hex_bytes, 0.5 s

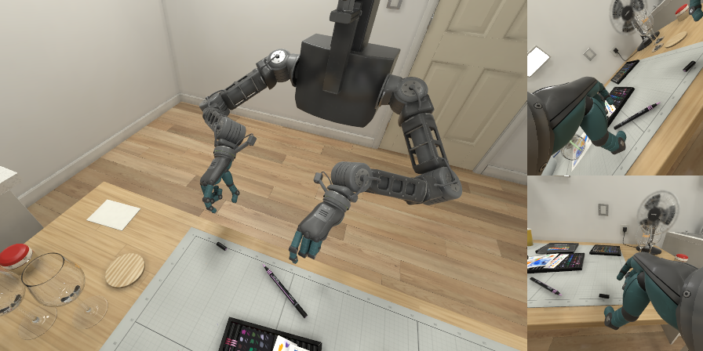R -90 555 477, 27 82 -51, -65 -24 -72, 40, tips 15 9 115, 15 85 117, 6 44 74, -10 41 66. L 116 558 330, -14 92 -35, 67 35 65, 40, tips 15 -9 116, 15 -84 116, 6 -44 74, -10 -40 66. Base. Camera 653, 2 67 74, 100 -3 0

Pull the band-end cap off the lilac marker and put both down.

78E64960E67B91876794C800800800800800800800800800800800800789A945BABAC83B775959800800800800800800800800800800800800800800800
